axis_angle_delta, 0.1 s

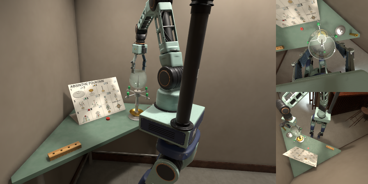R 403 -297 389, 1 0 -100, -17 -99 0, 102. Base. Camera -226 706 658, 50 -80 -35, -84 -54 5

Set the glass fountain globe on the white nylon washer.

position: -0.1 0.0 -1.8; rotation: -0.66 0.67 0.34 0.1; gripper: 8.6
base: 0.0 0.0 0.0
